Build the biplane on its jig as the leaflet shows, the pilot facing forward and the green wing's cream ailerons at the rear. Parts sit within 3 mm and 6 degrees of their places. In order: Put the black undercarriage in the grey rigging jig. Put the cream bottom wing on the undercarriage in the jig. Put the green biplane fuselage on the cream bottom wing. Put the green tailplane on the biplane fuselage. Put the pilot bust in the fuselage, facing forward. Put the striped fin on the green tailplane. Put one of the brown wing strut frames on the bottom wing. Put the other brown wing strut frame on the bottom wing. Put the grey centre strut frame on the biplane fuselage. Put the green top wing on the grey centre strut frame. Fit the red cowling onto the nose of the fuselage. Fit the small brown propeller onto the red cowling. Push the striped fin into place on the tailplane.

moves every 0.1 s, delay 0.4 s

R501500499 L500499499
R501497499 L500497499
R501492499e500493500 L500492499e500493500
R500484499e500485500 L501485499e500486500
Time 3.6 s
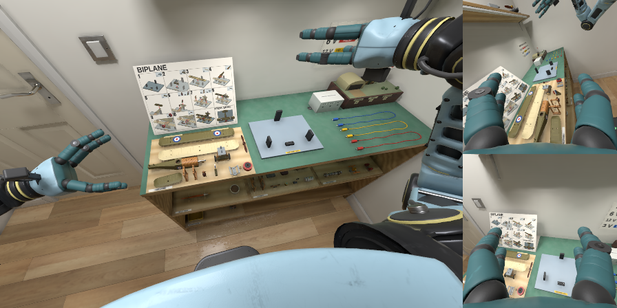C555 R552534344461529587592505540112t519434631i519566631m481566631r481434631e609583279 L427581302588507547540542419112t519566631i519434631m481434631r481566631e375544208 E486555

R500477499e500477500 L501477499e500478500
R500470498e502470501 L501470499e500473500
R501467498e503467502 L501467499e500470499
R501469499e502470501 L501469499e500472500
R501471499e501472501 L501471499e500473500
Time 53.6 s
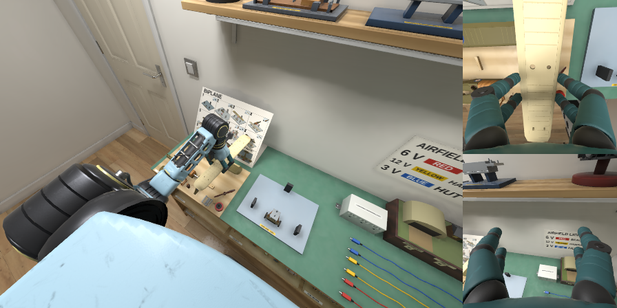C552 R617535270536529588592505461112t519434631i519566631m481566631r481434631e610584184 L490644346501600501576500435052t519532631i519464631m481463631r481532631e439613293 E533552

L517502484500523499500
L518502484500523499500
L519502483500524500500
L520502482500524500500
L520502482500524499500
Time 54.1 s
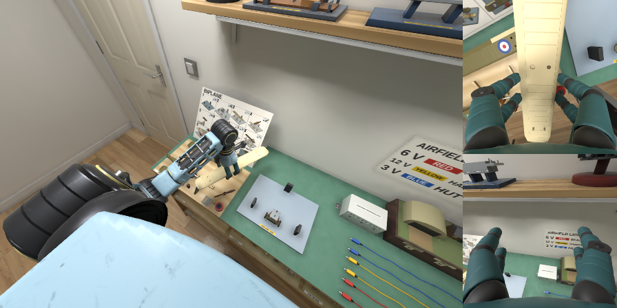C552 R617535270536529588592505461112t519434631i519566631m481566631r481434631e609584184 L497645340502600501548500412052t519532631i519464631m481463631r481532631e438612294 E533552

L521502481499524499500
L523502480499524499500
L524503479500524499500
L526503477500523499500
L527503476500523499500
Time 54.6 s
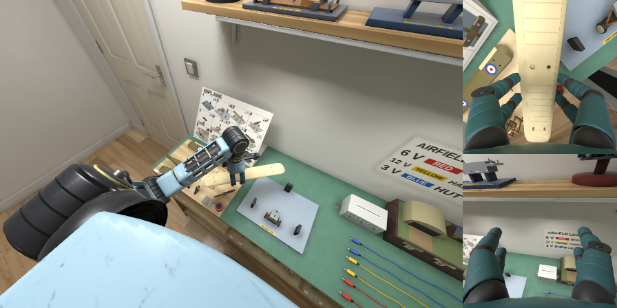C552 R617535270536529588592505461112t519434631i519566631m481566631r481434631e609584184 L506646333502600500513500401052t519532631i519464631m481463631r481532631e441612296 E533552

L530504473500524499500
L534505471500524499500
L538507468499523499500
L540509466499521500500
L537513468500518500500
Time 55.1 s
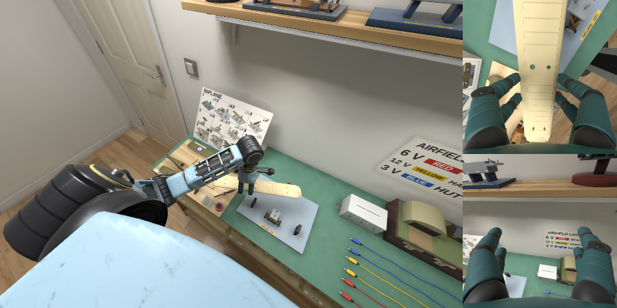C552 R617535270536529588592505461112t519434631i519566631m481566631r481434631e609584184 L518648323502600499478500402052t519532631i519464631m481463631r481532631e447612298 E533552

L531518472500514499500
L521521481500509499500
L511521489500506499500
L504517495
L500513498
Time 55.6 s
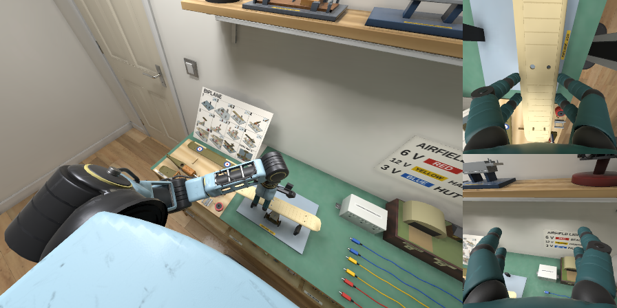C552 R617535270536529588592505461112t519434631i519566631m481566631r481434631e609584184 L534653309501600498450499413052t519532631i519464631m481463631r481532631e459612297 E533552

L499508500
L498506500
L498504500
hold
L499501500500500499500
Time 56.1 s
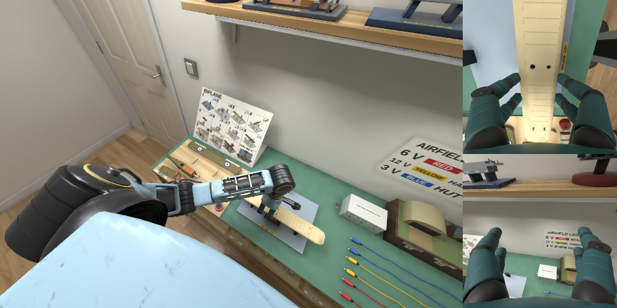C552 R617535270536529588592505461112t519434631i519566631m481566631r481434631e609584184 L538660307502600498445499416052t519532631i519464631m481463631r481532631e461613295 E533552

hold
hold
hold
L499500500
L499501501501500499500
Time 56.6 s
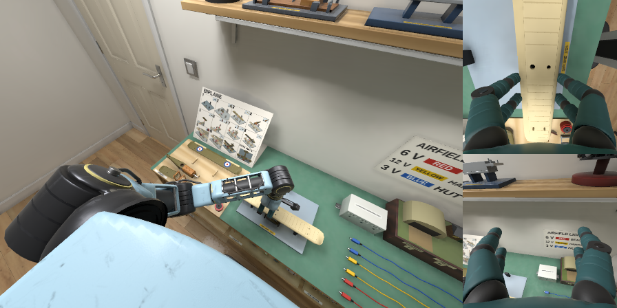C552 R617535270536529588592505461112t519434631i519566631m481566631r481434631e609584184 L538661307502600498445500416052t519532631i519464631m481463631r481532631e461613295 E533552

hold
L499502501
L499502500501500500500
L499503500
L499504500
L499505500
L498506499
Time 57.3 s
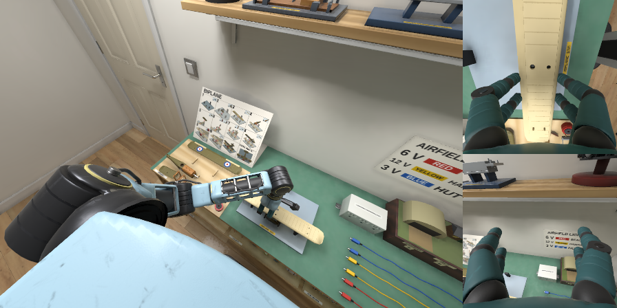C552 R617535270536529588592505461112t519434631i519566631m481566631r481434631e609584184 L538662307503600499445501416052t519532631i519464631m481463631r481532631e461613295 E533552

L498506499
L498505499
L499505500
L499505500
L499504500
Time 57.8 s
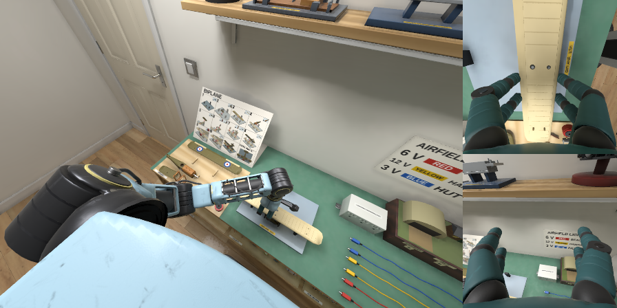C552 R617535270536529588592505461112t519434631i519566631m481566631r481434631e609584184 L538665307503600500445501416052t519532631i519464631m481463631r481532631e461613295 E533552

hold
hold
Lt500495499i500509499m500508499r500493499
Lt500498500i500503500m500503500r500498500
Lt500501500i500499500m500499500r500501500
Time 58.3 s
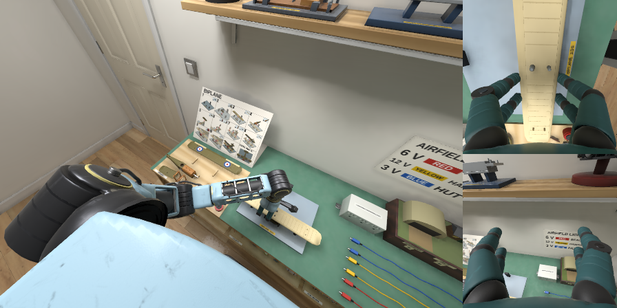C552 R617535271536529588592505461112t519434631i519566631m481566631r481434631e609584184 L538667307503600500445501416053t519533631i519463631m481463631r481532631e461613294 E533552

Lt500503500i500497500m500497500r500503500
Lt500505500i500495500m500495500r500505500
Lt500509500i500493500m500493500r500509500
L499500500t500506500i500496500m500497500r500507500
Li500500499m500501500
Li500501500m500502500
Li500501500
hold
L499497500
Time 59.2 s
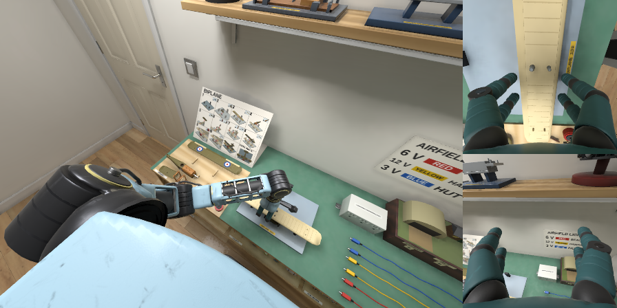C552 R617535270536529588592505461112t519434631i519566631m481566631r481434631e609584184 L538667307503600500445501416068t519541631i519457631m481457631r481541631e461613294 E533552

L498494500
L498491500
L498489499e500497505
L499490499
L499491499
L499494500
L499496500
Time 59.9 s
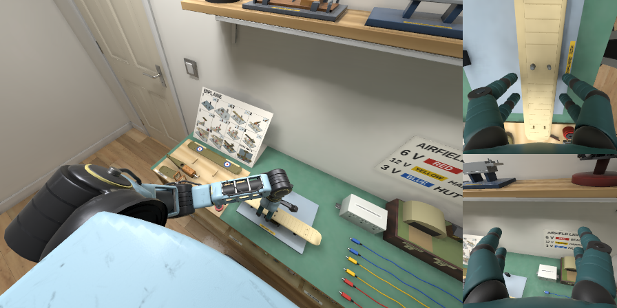C552 R617535270536529588592505461112t519434631i519566631m481566631r481434631e609584184 L538665307503600500445501416067t519541631i519458631m481458631r481541631e460613295 E533552

hold
hold
hold
L496494502500497500500t500488500i500512500m500512500r500488500
L492490504500494499500
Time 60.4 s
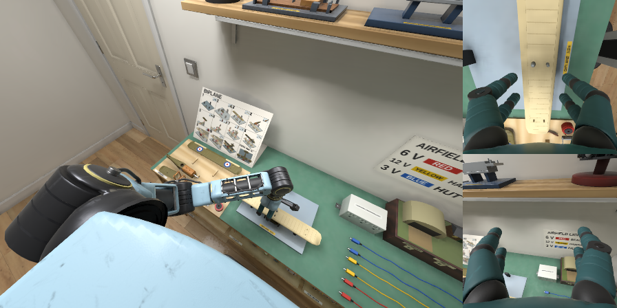C552 R617535270536529588592505461112t519434631i519566631m481566631r481434631e609584184 L538662307503600500445501416067t519541631i519458631m481458631r481541631e460613296 E533552

L484488508500489499500t500497500i500503500m500503500r500498500
L478491511499485499500t500493499i500511498m500512498r500489498
L472494514499481500500t500497500i500504500m500503500r500497500
L470496516499478500500t500491499i500513498m500512498r500487498
L469498516500477500500t500501500i500499500m500499500r500501500
L469499516500476500500t500502500
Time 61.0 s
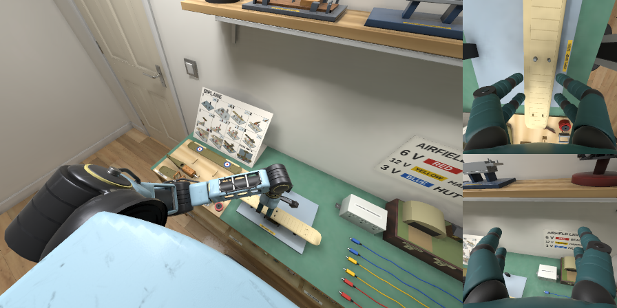C552 R617535271536529588592505461112t519434631i519566631m481566631r481434631e609584184 L535659309504600500453502412050t519533631i519467631m481467631r481533631e456613296 E533552

L470499516500477499500
L471498516500477499500
L472498515500477499500
L473498515500476500500
L473499514500476500500
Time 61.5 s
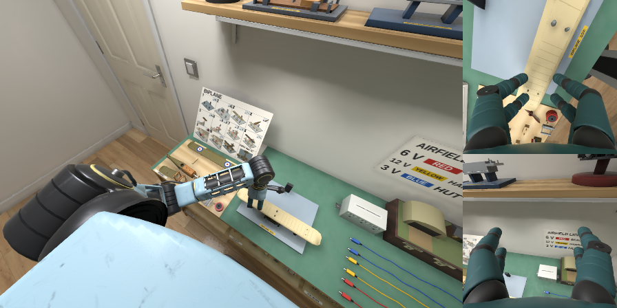C552 R617535270536529589592505461112t519434631i519566631m481566631r481434631e609584184 L523658316505600500484501401040t519529631i519472630m481473630r481528630e447614293 E533552

L474499513500476500500
L474499513501477500500
L475498513501477500500
L475498513501477500500
L475499513500477499500
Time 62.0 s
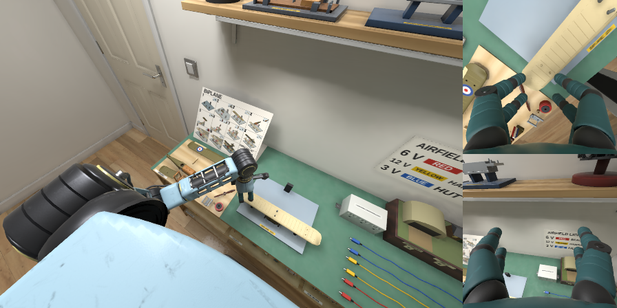C552 R618535271536529588592505461112t519434631i519566631m481566631r481434631e609584184 L511657322506600501519500402042t519529631i519471631m481471631r481529631e439615289 E533552

L475499513500476499500
L475499513501476499500e490500492
L476498513501477500500
L476499512501477500500
L476499512501477500500
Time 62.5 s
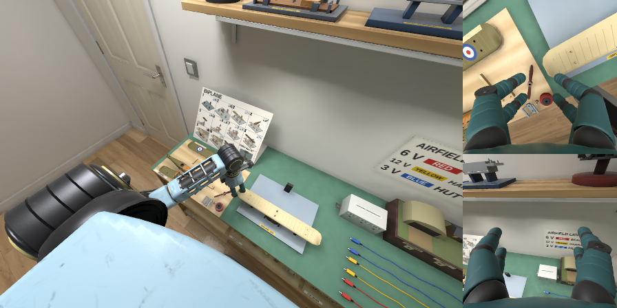C552 R618535271536529588592505461112t519434631i519566631m481566631r481434631e609584184 L501656328506600504552500414042t519529631i519471631m481471631r481529631e434615284 E533552

L476499512501477500500
L476498512501477500500
L476498512501476500500
L476498513501476500500
L476499513501476500500
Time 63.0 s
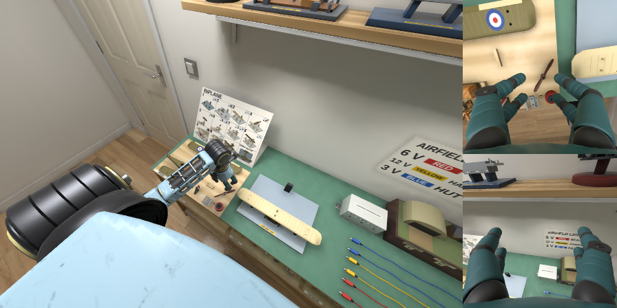C552 R618535271536529588592505461112t519434631i519566631m481566631r481434631e610584184 L491656334505600507578500438042t519529631i519471631m481471631r481529631e431615280 E533552

L476499513501477500500
L476499512501477500500
L476498512501477500500
L475498513501477501500e502500499
L475498513501476501500e502500500
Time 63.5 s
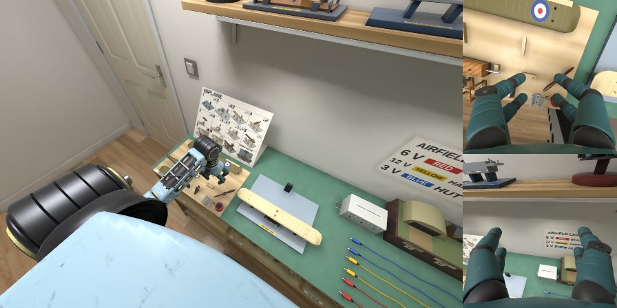C552 R618535271536529588592505461112t519434631i519566631m481566631r481434631e610584184 L480655340503600509595500469042t519529631i519471631m481471631r481529631e431615277 E533552

L475499513501476501500
L475499513501476500500
L475498514501477500500
L474498514501477501500
L473498514501477501500
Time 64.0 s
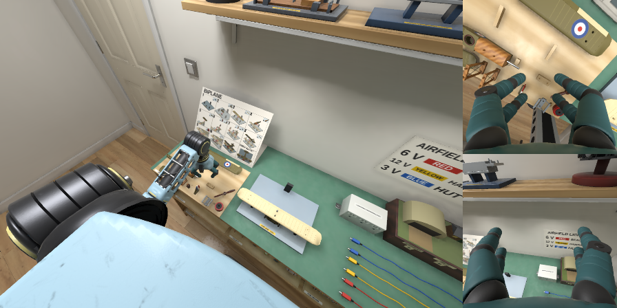C552 R618535271536529588592505461112t519434631i519566631m481566631r481434631e609584184 L470655346500599510600500504042t519529631i519471631m481471631r481529631e433616276 E533552

L473499514501477501500
L472499515501477501500
L471501515501477501500e502499509
L470502516501477501500
L471504516502477501500
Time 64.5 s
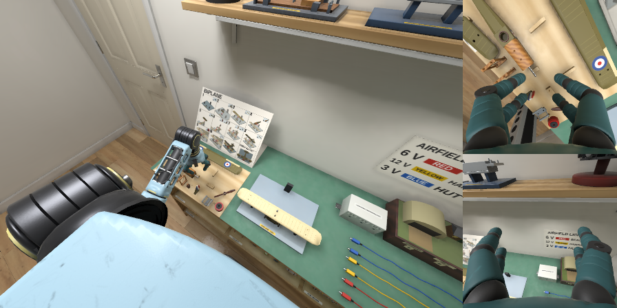C552 R618535271536529588592505461112t519434631i519566631m481566631r481434631e609584184 L459654352496599511593500538042t519529631i519471631m481471631r481529631e435617277 E533552

L473507515501479501500
L478510512501482501500
L482513509501485501500
L489514505501489501500
L494514502501492501500
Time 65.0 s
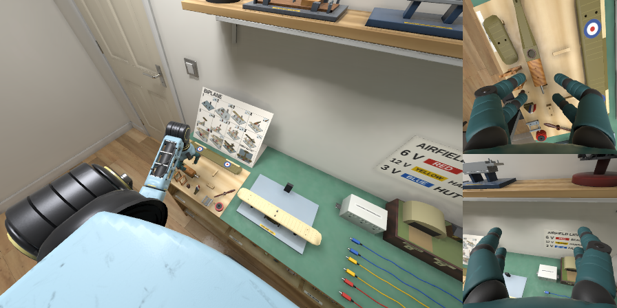C552 R618535271536529588592505461112t519434631i519566631m481566631r481434631e610584184 L447655359492599509574500567042t519529631i519471631m481471631r481529631e437616281 E533552

L498512500
L499510500
L500507500
L500505499
L500503499
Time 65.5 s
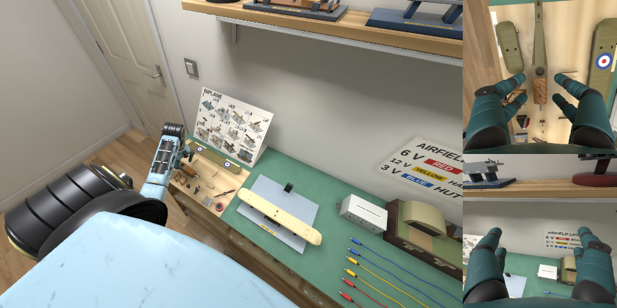C552 R618535271536529588592505461112t519434631i519566631m481566631r481434631e610584184 L441661362489599508560500580042t519529631i519471631m481471631r481529631e439616283 E533552

hold
hold
hold
L499505499
L499511498
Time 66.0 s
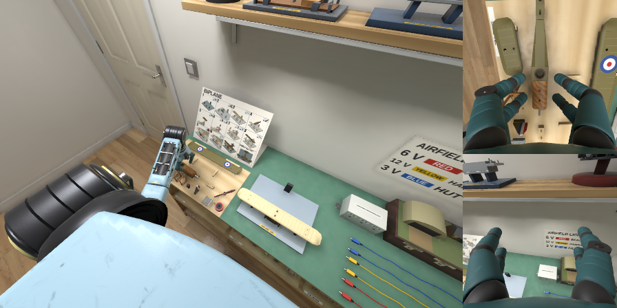C552 R618535271536529588592505461112t519434631i519566631m481566631r481434631e610584184 L441664363488599508559500581042t519529631i519471631m481471631r481529631e439616282 E533552

L499517498
L499520499
L500518499
L500513499e498500499
L500507499
hold
